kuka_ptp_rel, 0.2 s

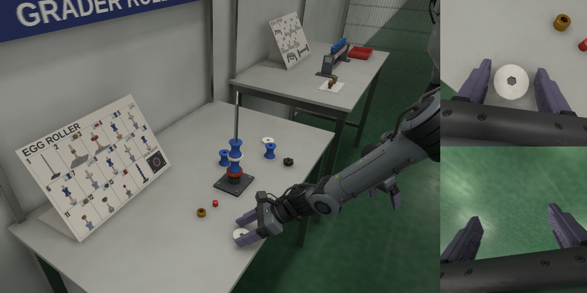R joints -15 -6 -51 76 13 -89 172, 85 62 640, -40 -8 -91, 69 -69 -24, 94. L joints 49 66 -109 83 17 -31 -75, 507 521 762, 73 23 -64, 30 -95 0, 62. Torso joints 464. Base. Camera 337 1112 1450, 31 -78 -55, -93 -37 0

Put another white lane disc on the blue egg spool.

L: PTP_REL {A1 0.02, A2 -0.07, A3 0.04, A4 -0.06, A5 -0.06, A6 0.00, A7 0.03}
L: GRIP(22.4)
